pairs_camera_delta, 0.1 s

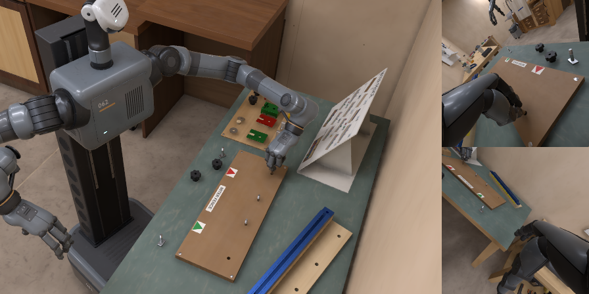R -442 230 1153, -6 71 70, 95 25 -17, 96, tips 17 -13 122, 29 106 123, 6 107 125, -18 107 121. L 181 60 1572, -7 75 66, 67 -46 58, 0, tips 17 -37 123, 24 -51 124, 6 -54 125, -14 -43 57. Camera 1179, 6 -71 -70

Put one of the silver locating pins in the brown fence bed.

R: position x=+0 y=+0 z=+0 thumb thumb_x=+0 thumb_y=+0 thumb_z=+0 index index_x=+0 index_y=+0 index_z=+0 middle middle_x=+0 middle_y=+0 middle_z=+0 ring ring_x=+0 ring_y=+0 ring_z=+0 | L: position x=+0 y=+1 z=+1 rotation rx=-0.4 ry=+0.1 rz=-0.2 thumb thumb_x=+1 thumb_y=-8 thumb_z=-2 index index_x=+0 index_y=+3 index_z=-1 middle middle_x=+0 middle_y=+6 middle_z=-3 ring ring_x=+0 ring_y=+1 ring_z=+1
